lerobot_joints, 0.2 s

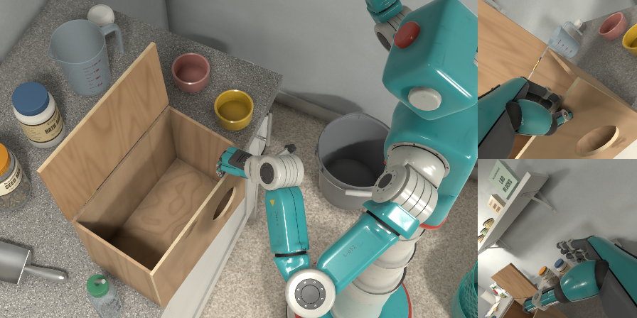R joints 39 34 14 106 86 -63 69, 390 -175 384, 18 97 13, 98 -18 -2, 63, tips 10 -8 81, 14 69 82, 3 70 83, -8 70 80, -19 69 68. L joints 35 61 -25 135 46 -79 42, 339 164 201, 20 -4 -98, -96 19 -20, 0, tips 10 -25 82, 13 -35 82, 1 -35 83, -8 -35 81, -19 -36 72. Torso joints 485. Camera 90 702 1374, 19 -42 -89, -91 -42 1
{"right_j1.pos": 38.6, "right_j2.pos": 33.7, "right_j3.pos": 13.6, "right_j4.pos": 106.0, "right_j5.pos": 86.2, "right_j6.pos": -63.0, "right_j7.pos": 69.2, "right_grip.pos": 100, "right_thumb_x.pos": 9.8, "right_thumb_y.pos": -7.6, "right_thumb_z.pos": 81.3, "right_index_x.pos": 13.9, "right_index_y.pos": 69.4, "right_index_z.pos": 82.1, "right_middle_x.pos": 2.6, "right_middle_y.pos": 69.8, "right_middle_z.pos": 82.7, "right_ring_x.pos": -8.3, "right_ring_y.pos": 70.1, "right_ring_z.pos": 80.3, "right_little_x.pos": -18.6, "right_little_y.pos": 68.6, "right_little_z.pos": 67.6, "left_j1.pos": 35.1, "left_j2.pos": 60.8, "left_j3.pos": -25.0, "left_j4.pos": 135.4, "left_j5.pos": 46.2, "left_j6.pos": -78.8, "left_j7.pos": 42.2, "left_grip.pos": 1, "left_thumb_x.pos": 9.7, "left_thumb_y.pos": -24.5, "left_thumb_z.pos": 81.8, "left_index_x.pos": 13.0, "left_index_y.pos": -34.9, "left_index_z.pos": 82.3, "left_middle_x.pos": 0.7, "left_middle_y.pos": -34.7, "left_middle_z.pos": 82.6, "left_ring_x.pos": -8.0, "left_ring_y.pos": -35.2, "left_ring_z.pos": 80.6, "left_little_x.pos": -18.8, "left_little_y.pos": -36.2, "left_little_z.pos": 72.5, "t1.pos": 484.6}

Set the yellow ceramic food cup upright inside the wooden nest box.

{"right_j1.pos": 38.6, "right_j2.pos": 33.6, "right_j3.pos": 13.6, "right_j4.pos": 106.0, "right_j5.pos": 86.2, "right_j6.pos": -63.0, "right_j7.pos": 69.1, "right_grip.pos": 100, "right_thumb_x.pos": 9.8, "right_thumb_y.pos": -7.6, "right_thumb_z.pos": 81.3, "right_index_x.pos": 13.9, "right_index_y.pos": 69.4, "right_index_z.pos": 82.1, "right_middle_x.pos": 2.6, "right_middle_y.pos": 69.8, "right_middle_z.pos": 82.7, "right_ring_x.pos": -8.3, "right_ring_y.pos": 70.0, "right_ring_z.pos": 80.3, "right_little_x.pos": -18.6, "right_little_y.pos": 68.6, "right_little_z.pos": 67.6, "left_j1.pos": 31.1, "left_j2.pos": 65.9, "left_j3.pos": -21.5, "left_j4.pos": 137.5, "left_j5.pos": 50.2, "left_j6.pos": -74.3, "left_j7.pos": 41.0, "left_grip.pos": 0, "left_thumb_x.pos": 14.9, "left_thumb_y.pos": -55.0, "left_thumb_z.pos": 61.8, "left_index_x.pos": 13.0, "left_index_y.pos": -18.0, "left_index_z.pos": 72.8, "left_middle_x.pos": 3.7, "left_middle_y.pos": -25.2, "left_middle_z.pos": 76.8, "left_ring_x.pos": -7.2, "left_ring_y.pos": -29.7, "left_ring_z.pos": 77.9, "left_little_x.pos": -16.9, "left_little_y.pos": -33.1, "left_little_z.pos": 71.4, "t1.pos": 484.7}
